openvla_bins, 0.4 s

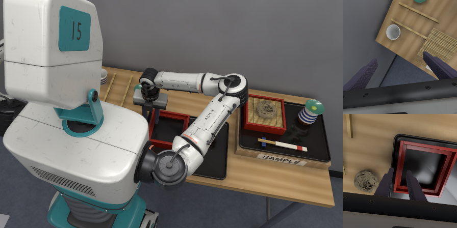R -86 24 1153, -4 58 82, 98 17 -7, 36. L -423 -208 1123, 7 28 96, 45 85 -28, 128. Base. Camera 1866, 4 -58 -82

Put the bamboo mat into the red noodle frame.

128 127 127 128 128 128 72 128 128 128 128 128 128 255 128 128 128
